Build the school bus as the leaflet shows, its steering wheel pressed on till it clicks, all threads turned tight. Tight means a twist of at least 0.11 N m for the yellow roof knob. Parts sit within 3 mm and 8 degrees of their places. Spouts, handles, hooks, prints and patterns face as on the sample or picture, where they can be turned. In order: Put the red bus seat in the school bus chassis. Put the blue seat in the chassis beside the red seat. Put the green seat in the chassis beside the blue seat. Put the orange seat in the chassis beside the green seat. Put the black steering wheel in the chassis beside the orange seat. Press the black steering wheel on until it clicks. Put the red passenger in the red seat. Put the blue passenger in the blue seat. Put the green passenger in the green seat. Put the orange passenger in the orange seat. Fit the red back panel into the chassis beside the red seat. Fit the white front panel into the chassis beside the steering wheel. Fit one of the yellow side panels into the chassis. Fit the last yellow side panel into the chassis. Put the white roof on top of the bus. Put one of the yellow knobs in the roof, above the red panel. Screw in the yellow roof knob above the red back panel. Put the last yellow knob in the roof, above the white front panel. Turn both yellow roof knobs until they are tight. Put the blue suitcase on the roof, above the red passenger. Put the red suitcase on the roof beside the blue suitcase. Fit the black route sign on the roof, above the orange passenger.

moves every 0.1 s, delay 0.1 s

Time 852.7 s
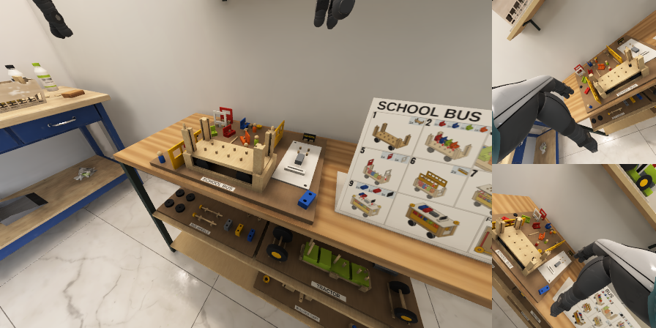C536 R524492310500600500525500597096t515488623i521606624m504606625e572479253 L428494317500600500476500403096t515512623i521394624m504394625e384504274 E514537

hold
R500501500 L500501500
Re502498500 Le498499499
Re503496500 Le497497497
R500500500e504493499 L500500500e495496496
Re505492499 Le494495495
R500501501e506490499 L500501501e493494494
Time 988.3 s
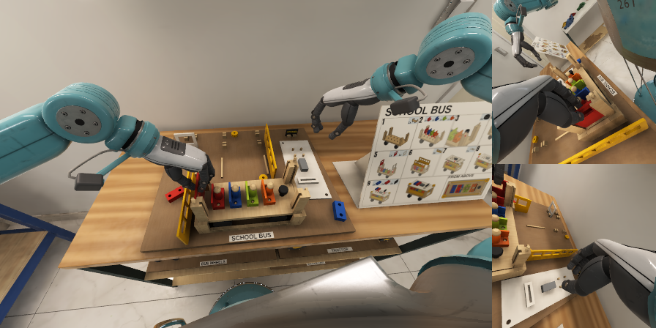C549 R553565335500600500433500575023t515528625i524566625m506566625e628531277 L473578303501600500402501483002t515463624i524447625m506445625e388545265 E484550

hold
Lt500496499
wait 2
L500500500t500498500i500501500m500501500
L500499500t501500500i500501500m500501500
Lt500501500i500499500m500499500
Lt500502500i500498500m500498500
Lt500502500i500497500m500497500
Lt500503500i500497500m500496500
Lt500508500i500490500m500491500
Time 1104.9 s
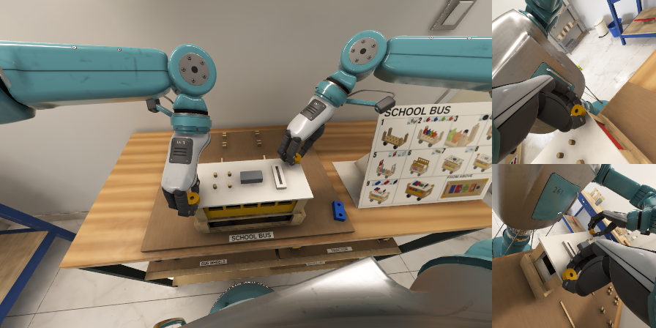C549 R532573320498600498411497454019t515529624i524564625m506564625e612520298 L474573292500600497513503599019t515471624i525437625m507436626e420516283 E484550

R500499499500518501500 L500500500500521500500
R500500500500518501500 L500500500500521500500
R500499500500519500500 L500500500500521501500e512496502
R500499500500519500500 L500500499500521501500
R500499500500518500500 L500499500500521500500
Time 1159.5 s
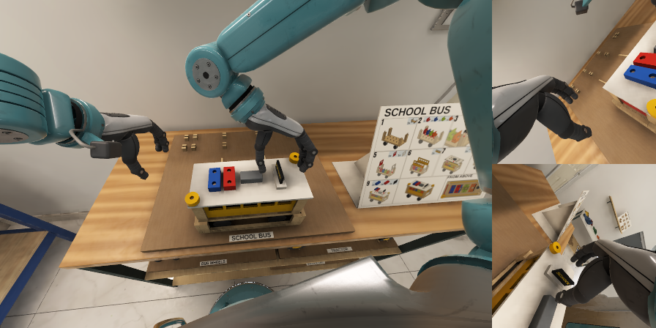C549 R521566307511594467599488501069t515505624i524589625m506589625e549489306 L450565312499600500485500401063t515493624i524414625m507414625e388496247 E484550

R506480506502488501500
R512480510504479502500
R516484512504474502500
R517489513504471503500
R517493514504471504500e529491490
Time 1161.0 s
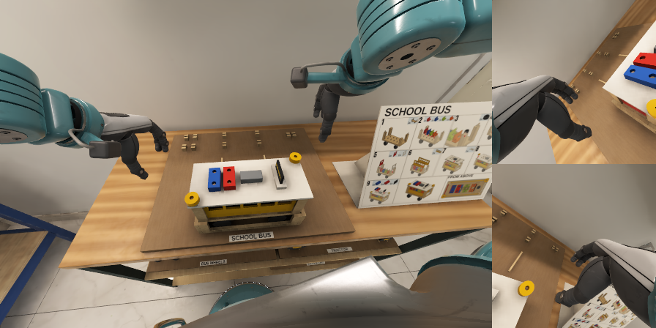C549 R545554328508600501517498598070t515504624i524589625m506589625e607500293 L450565312499600500485500401063t515493624i524414625m507414625e388496247 E484550

R519502515498471505500
R517504513498475504500
R513504511499480503500
R507503506499488502500
hold
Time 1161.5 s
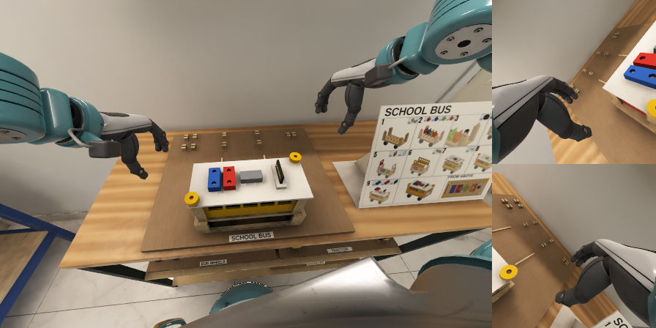C549 R553555335500600500474500596070t515504624i524589625m506589625e624522282 L450565312499600500485500401063t515493624i524414625m507414625e388496247 E484550

hold
hold
hold
hold
hold
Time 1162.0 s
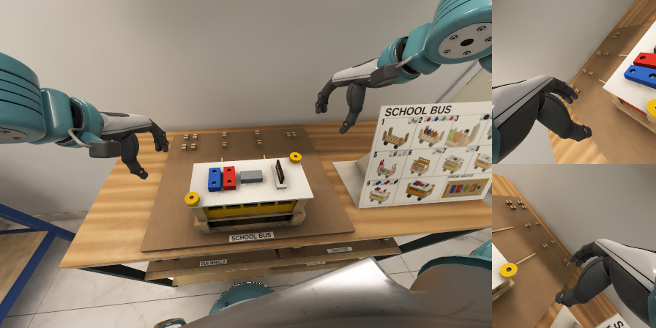C549 R553555335500600500472500596070t515504624i524589625m506589625e625524281 L450565312499600500485500401063t515493624i524414625m507414625e388496247 E484550

hold
hold
hold
hold
hold
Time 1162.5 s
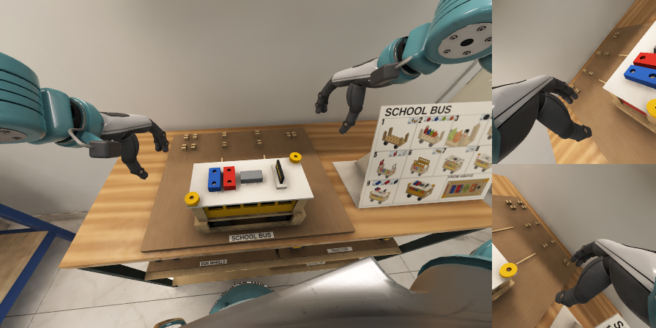C549 R553555335500600500472500596070t515504624i524589625m506589625e625524281 L450565312499600500485500401063t515493624i524414625m507414625e388496247 E484550

done
